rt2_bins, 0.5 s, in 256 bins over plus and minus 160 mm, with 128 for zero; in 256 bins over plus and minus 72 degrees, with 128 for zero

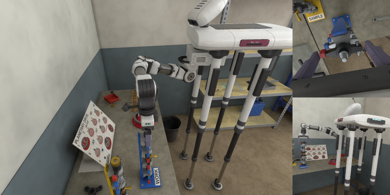R 478 540 354, 0 0 -100, 14 -99 0, 101. Base. Camera 434 1014 845, 8 -84 -54, -100 -7 -3

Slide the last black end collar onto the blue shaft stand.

0 75 118 139 128 128 128 113 128 128 128
